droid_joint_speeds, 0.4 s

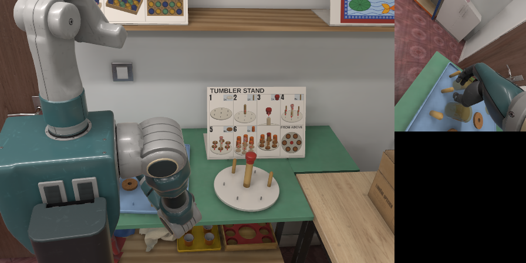R joints 15 12 -30 105 40 -81 -44, 449 39 1001, 11 -4 -99, 19 98 -1, 27, tips 15 26 124, 23 68 126, 6 68 125, -10 40 66, -21 39 59. Torso joints 917. Base. Camera -535 -111 1867, 81 -18 -56, -19 -98 4

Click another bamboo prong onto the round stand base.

[-0.07, 0.01, -0.02, -0.12, -0.01, 0.16, -0.10, 0.72, 0.000, 0.000, 0.000, 0.000, 0.000, 0.000, 0.000, 0.000, 0.000, 0.000, 0.000, 0.000, 0.000, 0.000, 0.000, 0.000, 0.000, 0.000, 0.000]
